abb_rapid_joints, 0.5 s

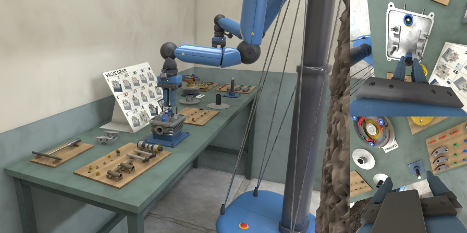R joints 20 28 81 0 -108 -20, 562 -394 265, 0 0 -100, 0 -100 0, 94. L joints 32 -4 101 0 -97 -111, 357 392 143, 0 0 -100, 98 20 0, 20. Torso joints 845. Base. Camera -434 1403 484, 57 -76 -30, -80 -60 0
T_ROB_R: MoveAbsJ [20.2,27.6,80.5,0.0,-108.1,-20.3], vmax, fine, tool0;
T_ROB_R: g_MoveTo 94.0;
T_ROB_L: MoveAbsJ [32.4,-4.5,101.5,-0.1,-97.1,-110.9], vmax, fine, tool0;
T_ROB_L: g_MoveTo 20.2;
Set_torso [845.0];
Set_base [0.0,0.0,0.0];

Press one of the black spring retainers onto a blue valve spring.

T_ROB_R: MoveAbsJ [20.1,27.7,80.3,-0.1,-108.1,-20.1], vmax, fine, tool0;
T_ROB_L: MoveAbsJ [32.4,-4.2,98.3,-0.1,-94.2,-110.9], vmax, fine, tool0;
T_ROB_L: g_MoveTo 0.0;
Set_base [-0.1,0.1,0.0];
